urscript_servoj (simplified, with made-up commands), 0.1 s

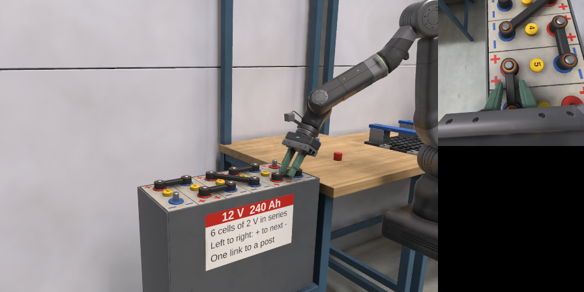R joints -59 23 98 30 33 -52, 309 423 902, 0 54 -84, 100 -2 -1, 29. Torso joints 353. Base. Camera -478 1168 1236, 82 -52 -23, -53 -85 0
servoj([-1.0256, 0.4002, 1.7189, 0.5292, 0.5807, -0.9056])
rq_move(187)
set_torso([0.353])
set_base([0.000, 0.000, 0.0000])

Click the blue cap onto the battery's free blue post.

servoj([-1.0251, 0.3638, 1.7059, 0.4891, 0.6203, -0.8523])
set_base([0.000, 0.000, -0.0001])
